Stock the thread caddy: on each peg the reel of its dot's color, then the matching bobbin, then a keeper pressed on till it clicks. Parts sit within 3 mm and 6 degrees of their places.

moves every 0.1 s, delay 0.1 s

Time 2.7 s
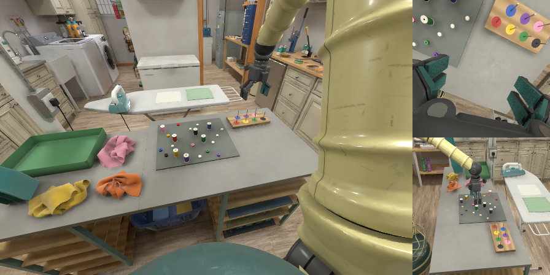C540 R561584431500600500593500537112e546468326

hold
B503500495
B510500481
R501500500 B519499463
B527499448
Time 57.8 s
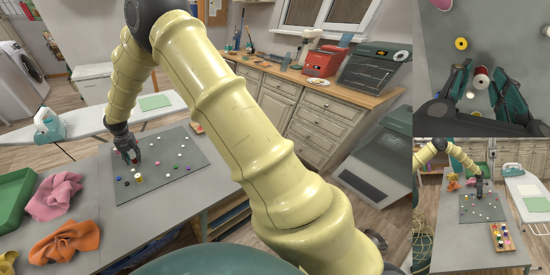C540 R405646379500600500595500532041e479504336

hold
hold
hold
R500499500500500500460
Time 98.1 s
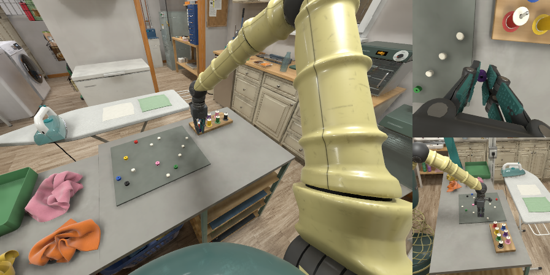C540 R491627426500600499595500532015e556496356

R513486552e506519514
R513488552e503521515
R513489553e500523516
R513492553e497526517
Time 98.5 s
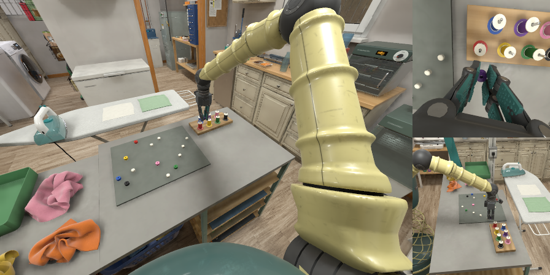C540 R497622448500600499595501532015e558505363

R513494554e494530519
R513498551
R512499547
R508500534
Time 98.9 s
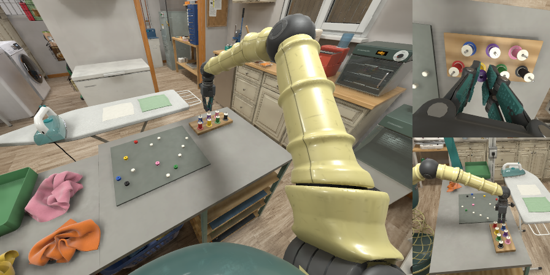C540 R503620470500600499595501532015e554519371

R504500521
R501500510
R500499504
R500499502
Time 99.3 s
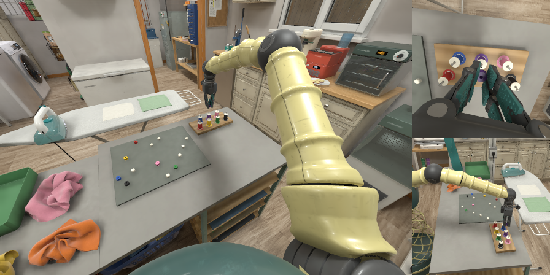C540 R504620477500600500595500532015e552524373

hold
hold
hold
R499508498
R499517498
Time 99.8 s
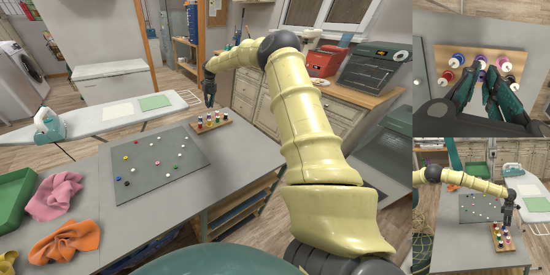C540 R504621477500600500595500532015e552524374

R499522499
R500518500
R500513499
R500509499
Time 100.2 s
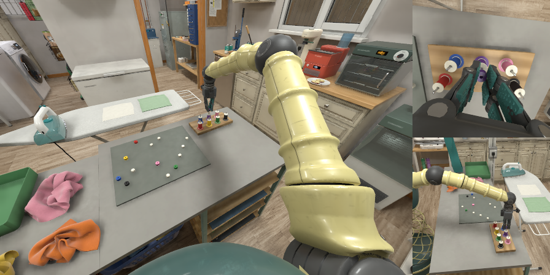C540 R504629477500600500595500532015e551527375

R499510500
R500513499
R500510499
R500505499
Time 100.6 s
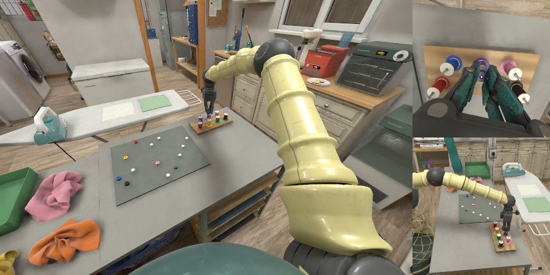C540 R504634476500600500595500532015e551529375

hold
hold
hold
R500500500500500500518
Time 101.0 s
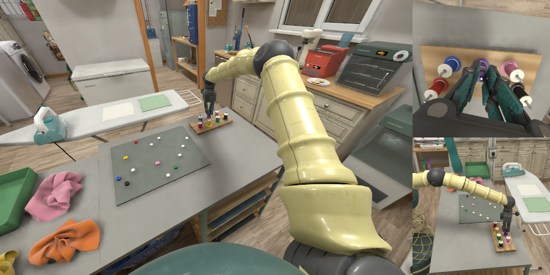C540 R504635477500600500595500532015e551529376

hold
hold
R499499499
hold
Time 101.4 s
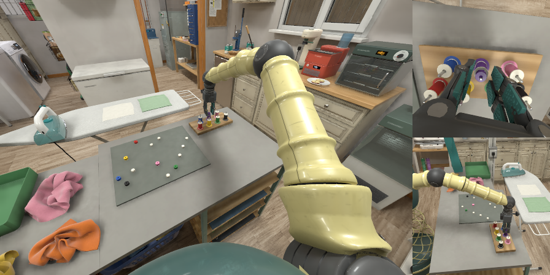C540 R504635477500600500595500532034e551530376

hold
hold
R500488500e504496498
R499475497e505488495
R494468485e506475489
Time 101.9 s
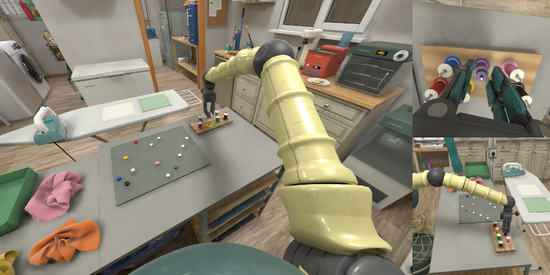C540 R504632476500600500595500532034e552527374

R487470470e506465484
R482484459e506464482
R480499453e503469483
R479508450e500473484
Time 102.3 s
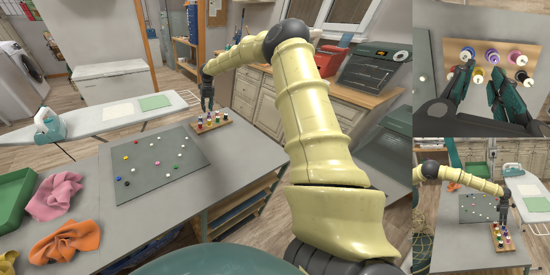C540 R498623463500600501595500532034e554513368

R479509450e498475485
R479509450e495478486
R479509451e493480486
R478510450e491481486
